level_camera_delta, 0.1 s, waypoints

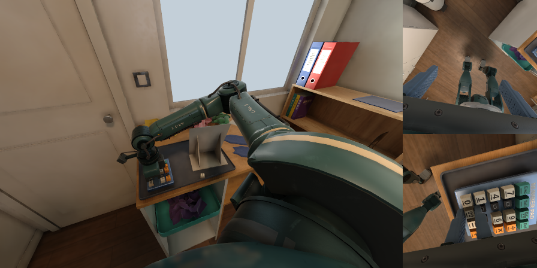R -175 456 319, 0 100 0, -35 0 94, 18. L -375 167 21, 0 100 0, 67 0 74, 110. Base. Head -48 36. Camera 502, 0 59 81, 100 0 0

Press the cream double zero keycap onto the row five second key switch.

R500500500499500500512 L500500500 B500500500 E503501
